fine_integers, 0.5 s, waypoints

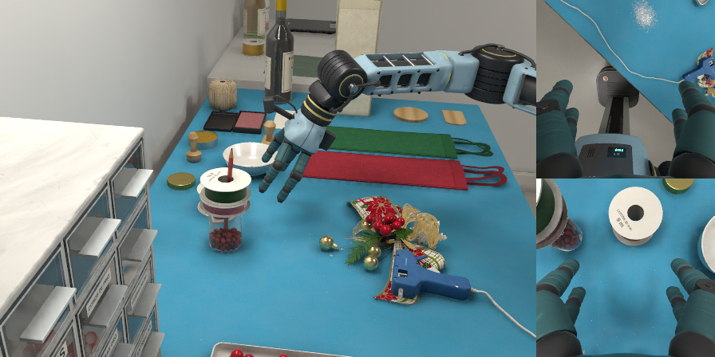R 448 -683 83, 37 -31 -88, -64 -77 0, 100, tips 19 -58 131, 19 58 131, -19 58 131, -19 -58 131. L 443 -73 325, 0 0 -100, 0 -100 0, 112, tips 19 66 131, 19 -66 131, -19 -66 131, -19 66 131. Camera 1066 73 594, -55 -69 -47, -79 61 3
44819,-68314,8265,27165,-9795,6984,10006,1906,-5850,13102,1857,5776,13132,-1857,5816,13083,-1857,-5832,13134,44320,-7310,32514,-31402,-4,22,11170,1856,6609,13105,1857,-6610,13103,-1857,-6609,13103,-1857,6613,13102

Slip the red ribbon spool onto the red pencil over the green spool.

47299,-72988,6727,27160,-8570,8274,9776,1893,-5716,13104,1857,5725,13038,-1857,5690,13085,-1857,-5686,13048,44316,-7288,32514,-31403,-6,23,11170,1856,6609,13105,1857,-6610,13103,-1857,-6609,13103,-1857,6613,13102
